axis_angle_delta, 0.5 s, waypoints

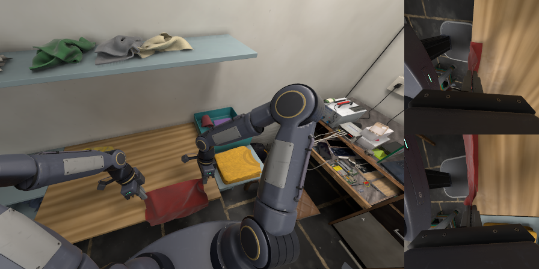R 342 -118 926, -25 11 -96, 97 0 -25, 2. L 345 149 936, -24 -21 -95, 97 0 -24, 2. Base. Camera 49 -22 1573, 65 -19 -73, -28 -96 0

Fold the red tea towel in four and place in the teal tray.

right position: 7.3 0.0 -4.2; rotation: -0.42 -0.90 0.11 3.3; gripper: 0.0
left position: 7.2 0.1 -4.2; rotation: -0.03 -1.00 0.01 2.7; gripper: 0.0
